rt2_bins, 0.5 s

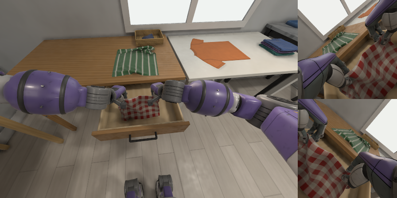R 496 -76 815, 8 0 -100, 97 21 8, 0, tips 23 47 121, 19 61 127, 5 50 123, -12 49 121. L 496 98 816, 8 0 -100, -96 26 -8, 0, tips 16 -42 125, 22 -57 124, 5 -55 126, -13 -51 122. Base. Head -6 54. Camera 172 -8 1261, 59 -6 -81, -10 -99 0

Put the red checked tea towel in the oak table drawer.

0 166 127 82 128 114 128 255 128 128 128 128 128 128 128 128 128 128 128 128 165 128 82 128 114 128 255 128 128 128 128 128 128 128 128 128 128 128 128 128 128 128 128 128
